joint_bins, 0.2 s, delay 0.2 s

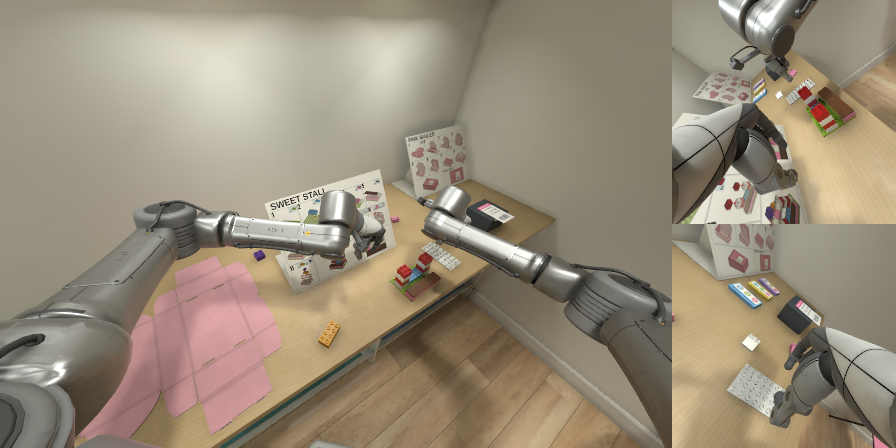R joints 58 40 -62 83 32 -89 97, 771 -270 91, 0 0 -100, 71 -70 0, 23, tips 15 23 122, 17 78 123, 7 47 80, -11 43 72. L joints 66 41 -74 116 42 -64 48, 617 -1 141, 7 6 -100, -71 70 -1, 21, tips 14 -25 134, 17 -77 136, 7 -47 80, -11 -43 71. Torso joints 714. Base. Head 9 40. Camera 140 13 642, 76 12 -64, 16 -99 0

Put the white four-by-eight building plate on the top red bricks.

126 126 127 123 126 133 128 114 128 125 130 128 130 131 128 128 128 128 128 128 128 128 128 128 128 128 128 51 128 128 128 128 128 128 128 128 128 128 128 128 128 128 128 128 128 128
